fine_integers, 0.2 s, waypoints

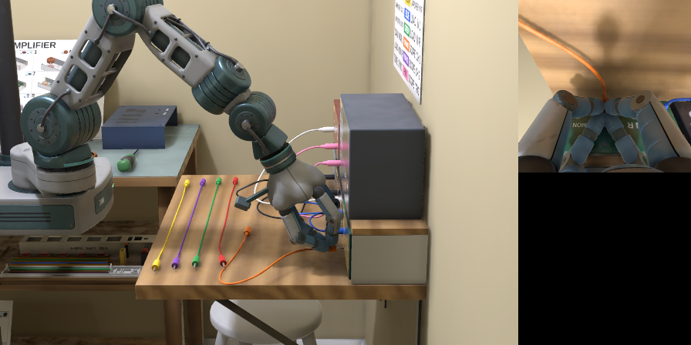R 630 -257 48, 49 2 -87, 60 72 35, 5, tips 0 -14 155, 13 0 155, 0 10 153, -10 0 153. Base. Camera 567 -1697 604, -4 96 -29, 100 3 -2
62964,-25711,4759,9846,24695,2793,453,0,-1389,15493,1341,0,15487,0,965,15286,-1000,0,15276,0,0,0

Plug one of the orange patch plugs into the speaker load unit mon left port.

63414,-25703,4735,9853,24689,2784,0,0,-684,15147,96,0,14767,0,158,14829,-199,0,14825,25,0,3
